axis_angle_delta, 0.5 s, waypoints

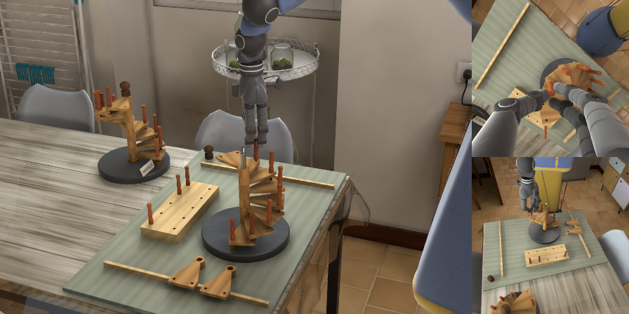R 727 -109 1010, -2 3 -100, -76 65 4, 1, tips 0 -12 177, 15 15 179, -15 8 177. Base. Camera -166 1087 1735, 55 -69 -46, -79 -61 -3

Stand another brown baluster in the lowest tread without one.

position: 0.3 0.2 -0.6; rotation: -0.47 0.88 -0.01 1.0; gripper: 0.0; thumb: 0.0 0.3 -0.1; index: 0.0 -0.6 -0.2; middle: 0.0 0.1 0.1
base: 0.0 0.0 0.0
